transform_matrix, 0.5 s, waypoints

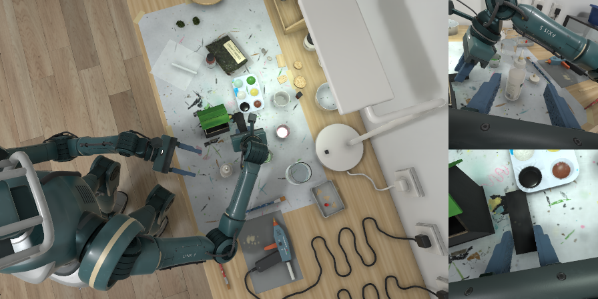R 532 -344 773, 38 33 -86, 66 -75 0, 31. L 346 -259 893, 22 -93 -28, -97 -23 0, 63. Camera 287 -392 1928, 13 7 -99, 46 -89 0
right matrix: 0.649 0.658 0.381 0.532 0.570 -0.753 0.329 -0.344 0.503 0.004 -0.864 0.773; gripper: 0.031
left matrix: 0.065 -0.973 0.221 0.346 -0.273 -0.231 -0.934 -0.259 0.960 0.001 -0.281 0.893; gripper: 0.063

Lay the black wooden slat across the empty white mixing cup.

right matrix: 0.736 0.556 0.386 0.546 0.498 -0.831 0.247 -0.370 0.458 0.010 -0.889 0.813; gripper: 0.022
left matrix: 0.062 -0.975 0.216 0.346 -0.275 -0.224 -0.935 -0.260 0.960 -0.001 -0.282 0.893
